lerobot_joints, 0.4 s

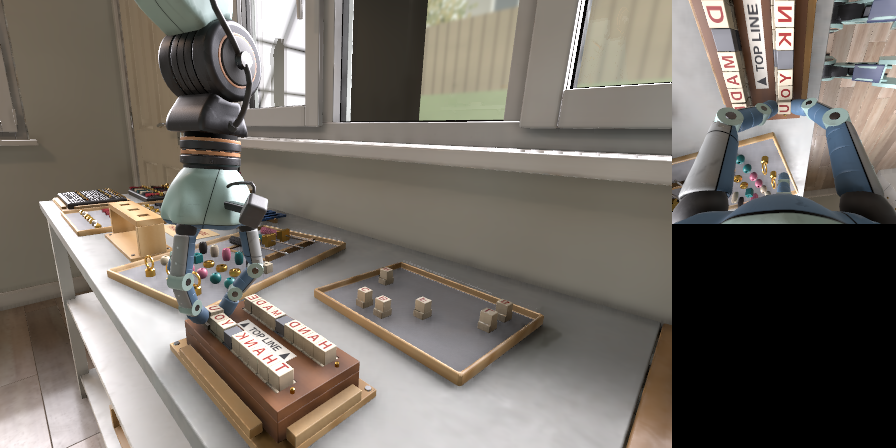R joints -9 20 124 -6 32 -133, 339 52 816, -10 -5 -99, -84 53 6, 80, tips 0 -16 147, 15 8 147, -97 56 127. Torso joints 212. Base. Camera 183 -297 1003, 69 68 -25, 71 -71 2
{"j1.pos": -9.2, "j2.pos": 20.1, "j3.pos": 124.0, "j4.pos": -6.3, "j5.pos": 32.1, "j6.pos": -133.2, "grip.pos": 57, "thumb_x.pos": 0.0, "thumb_y.pos": -15.5, "thumb_z.pos": 146.8, "index_x.pos": 14.5, "index_y.pos": 7.9, "index_z.pos": 147.5, "middle_x.pos": -97.5, "middle_y.pos": 56.0, "middle_z.pos": 126.9, "t1.pos": 212.2, "forward.pos": 0.0, "left.pos": 0.0, "turn_left.pos": 0.0}

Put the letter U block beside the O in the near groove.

{"j1.pos": -8.4, "j2.pos": 18.7, "j3.pos": 127.3, "j4.pos": -5.0, "j5.pos": 26.6, "j6.pos": -135.0, "grip.pos": 46, "thumb_x.pos": 0.0, "thumb_y.pos": -13.4, "thumb_z.pos": 145.9, "index_x.pos": 11.5, "index_y.pos": 3.9, "index_z.pos": 145.8, "middle_x.pos": -97.8, "middle_y.pos": 55.7, "middle_z.pos": 126.3, "t1.pos": 212.1, "forward.pos": 0.0, "left.pos": 0.0, "turn_left.pos": 0.0}
